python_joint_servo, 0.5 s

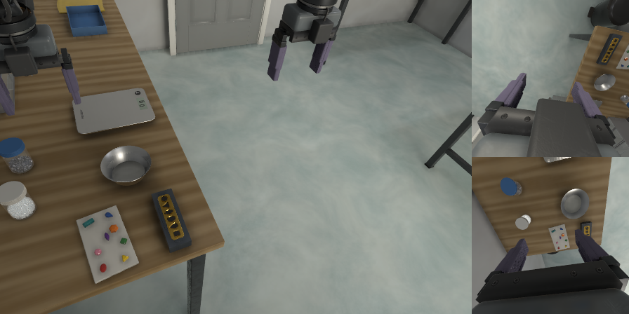R joints 30 78 -46 95 -75 -12 101, 372 -522 284, 0 0 -100, 0 100 0, 94. L joints 25 -10 -43 86 26 -114 19, 460 -56 327, 0 0 -100, 0 -100 0, 94. Torso joints 626. Camera 889 -433 654, -57 36 -74, 42 90 12
right.servo_j([0.516, 1.363, -0.810, 1.655, -1.303, -0.204, 1.758])
right.gripper.move(0.094)
left.servo_j([0.443, -0.176, -0.758, 1.507, 0.461, -1.988, 0.331])
left.gripper.move(0.094)
torso.move(0.626)

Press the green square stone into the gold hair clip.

right.servo_j([0.570, 1.291, -0.817, 1.589, -1.346, -0.239, 1.635])
right.gripper.move(0.054)
left.servo_j([0.444, -0.176, -0.757, 1.507, 0.460, -1.988, 0.330])
